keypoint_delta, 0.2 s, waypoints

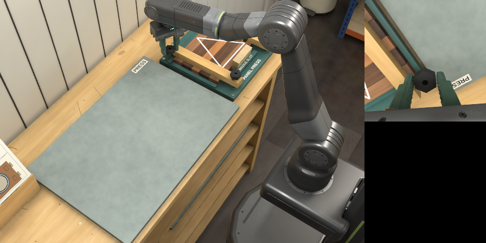R -42 1046 1057, 0 100 0, -89 0 -46, 35. Base. Camera 1175, 0 81 59, 100 0 0

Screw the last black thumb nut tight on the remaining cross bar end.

R506505559486500501514500498
